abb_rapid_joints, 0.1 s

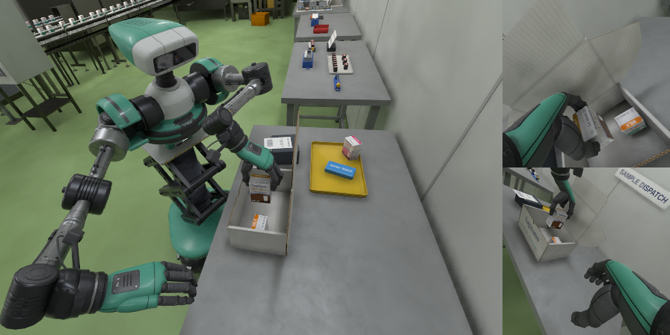R joints 89 44 -26 41 88 -99 -66, 633 -407 189, 9 19 -98, 48 85 21, 68, tips 15 5 125, 21 88 125, 4 88 125, -12 89 122, -27 89 109. L joints 118 1 -91 73 67 -100 97, 585 -65 183, 0 -1 -100, -87 -50 0, 58, tips 15 -10 124, 24 -83 126, 7 -82 125, -10 -42 56, -22 -41 51. Torso joints 166. Base. Camera 906 -404 684, -53 51 -68, 74 67 -8
T_ROB_R: MoveAbsJ [89.3,44.3,-26.4,41.1,88.4,-98.9,-66.0], vmax, fine, tool0;
T_ROB_R: g_MoveTo 67.8;
T_ROB_R: Set_thumb [15.1,5.4,124.8];
T_ROB_R: Set_index [21.0,88.3,124.9];
T_ROB_R: Set_middle [4.1,88.1,125.3];
T_ROB_R: Set_ring [-12.4,89.3,121.7];
T_ROB_R: Set_little [-27.0,89.5,109.1];
T_ROB_L: MoveAbsJ [117.6,1.4,-90.8,72.8,67.5,-100.0,97.4], vmax, fine, tool0;
T_ROB_L: g_MoveTo 57.9;
T_ROB_L: Set_thumb [15.3,-9.6,124.4];
T_ROB_L: Set_index [23.9,-82.8,125.7];
T_ROB_L: Set_middle [6.6,-82.3,125.3];
T_ROB_L: Set_ring [-10.3,-42.0,55.9];
T_ROB_L: Set_little [-21.9,-41.0,51.1];
Set_torso [166.3];
Set_base [0.0,0.0,0.0];

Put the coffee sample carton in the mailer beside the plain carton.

T_ROB_R: MoveAbsJ [89.4,44.3,-26.4,41.1,88.4,-99.0,-65.9], vmax, fine, tool0;
T_ROB_R: g_MoveTo 67.6;
T_ROB_R: Set_thumb [15.2,5.2,124.8];
T_ROB_R: Set_index [21.0,88.3,124.8];
T_ROB_R: Set_middle [4.1,88.0,125.3];
T_ROB_R: Set_ring [-12.4,89.1,121.7];
T_ROB_R: Set_little [-26.9,89.9,109.4];
T_ROB_L: MoveAbsJ [115.5,2.3,-93.7,75.0,66.6,-97.3,100.1], vmax, fine, tool0;
T_ROB_L: g_MoveTo 43.0;
T_ROB_L: Set_thumb [15.2,-21.0,124.3];
T_ROB_L: Set_index [23.6,-79.4,125.6];
T_ROB_L: Set_middle [6.4,-74.9,124.2];
T_ROB_L: Set_ring [-10.6,-42.2,55.7];
T_ROB_L: Set_little [-21.4,-41.0,51.0];
Set_base [0.1,0.0,0.0];
